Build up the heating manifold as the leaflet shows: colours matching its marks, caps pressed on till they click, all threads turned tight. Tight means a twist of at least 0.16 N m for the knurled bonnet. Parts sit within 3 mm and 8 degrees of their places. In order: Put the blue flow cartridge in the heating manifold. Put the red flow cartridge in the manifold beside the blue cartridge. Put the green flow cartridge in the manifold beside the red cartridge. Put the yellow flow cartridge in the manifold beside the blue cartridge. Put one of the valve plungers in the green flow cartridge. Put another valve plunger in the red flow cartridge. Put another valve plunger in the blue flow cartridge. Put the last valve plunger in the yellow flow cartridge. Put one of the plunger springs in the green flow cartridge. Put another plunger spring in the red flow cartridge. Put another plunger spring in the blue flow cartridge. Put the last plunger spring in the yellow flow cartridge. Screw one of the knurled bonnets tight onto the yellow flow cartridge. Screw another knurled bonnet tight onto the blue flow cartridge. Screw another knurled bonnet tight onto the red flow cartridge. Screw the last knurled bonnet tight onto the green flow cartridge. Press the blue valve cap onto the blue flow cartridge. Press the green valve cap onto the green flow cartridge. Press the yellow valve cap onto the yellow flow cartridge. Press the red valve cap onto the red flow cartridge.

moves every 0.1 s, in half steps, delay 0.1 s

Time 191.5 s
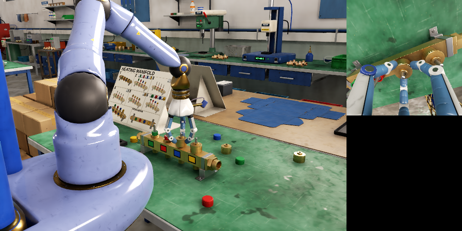C517 R504600505500600500481500402034t500474646i520511646m477512646e443491477

hold
hold
R502500501500494500500t500510496i490493495m512490494
R502498501500490500500t500504499i496498499m504497499
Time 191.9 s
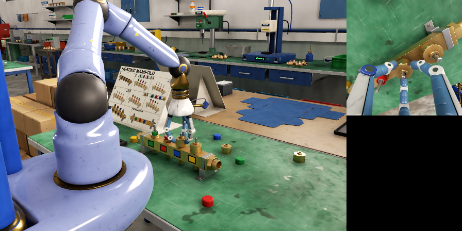C517 R504600505500600500471500404033t500475646i520512647m477513646e442492477

R502498501500478500500t500499500i501500500m500501500
R502500501500460500500t500499500i501500500m499501500e506494497
R500500500500432500500t500498500i502500500
R498500499499406502500t500498500i502500500m499501500
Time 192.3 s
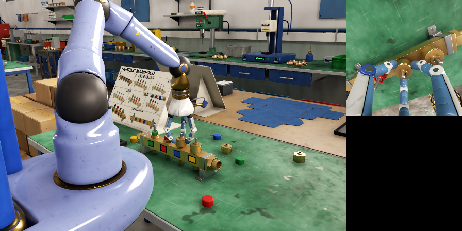C517 R505600505500600500487500401037t500473646i521513647m475513647e443491477

R499500497499394502500t500497500i503501500m498502500
R498500499500392500500m499501500
R498500499500394500500i504502500
R498498499500394500500e526482485
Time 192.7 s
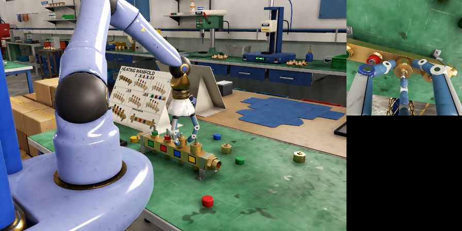C517 R504600505500600500559500419042t500470646i524514647m473515647e450486474

R498498499499392502500t500499500
R498500499499394502500
R500500500499392502500
R500498500500392500500
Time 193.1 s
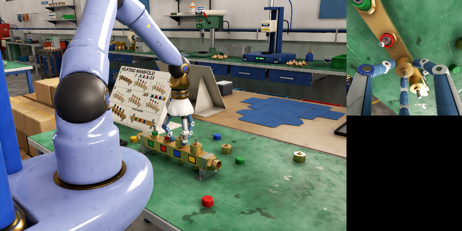C517 R504600504500600500599500487045t500469646i526515647m473515647e456482470

R500500500500392500500
R498500499499394502500
R500500500499394502500e528492486
R500498500499392502500
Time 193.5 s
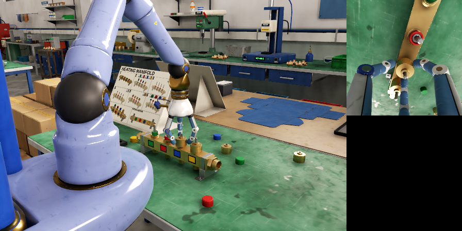C517 R504600505501600500578500563045t500469646i527515647m473515647e463479466

R500500500499392502500
R500500500501394503500
R500500500501394503500
R499498497500394500500
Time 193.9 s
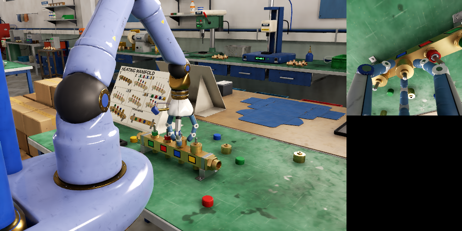C517 R504600505500600500508500600045t500469646i527515647m473515647e470477463

R498500499500394500500e523498487
R500500500500394500500
R500500500499392502500
R500500500499392502500
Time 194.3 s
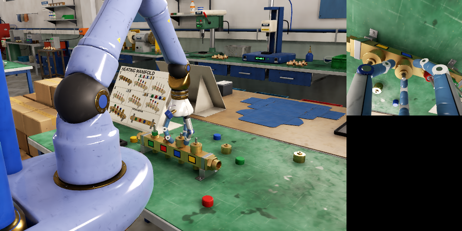C517 R504600505501600500433501575045t500469646i527515647m473515647e476477459

R500500500502392501500
R500500500502400501500
R500498500500438500500
hold
